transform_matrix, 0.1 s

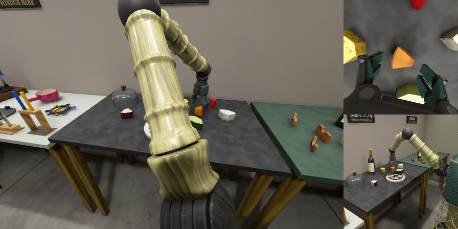R 181 -894 68, 0 0 -100, -85 53 0, 89. Base. Head -70 32. Camera 81 -87 492, 29 -80 -53, -94 -34 0
matrix: -0.532 -0.847 0.003 0.181 -0.847 0.532 0.004 -0.894 -0.005 -0.001 -1.000 0.068; gripper: 0.089
base: 0.000 0.000 0.000
head: -1.227 0.552

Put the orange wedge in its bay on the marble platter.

matrix: -0.532 -0.847 0.004 0.180 -0.847 0.532 0.003 -0.892 -0.005 -0.001 -1.000 0.054
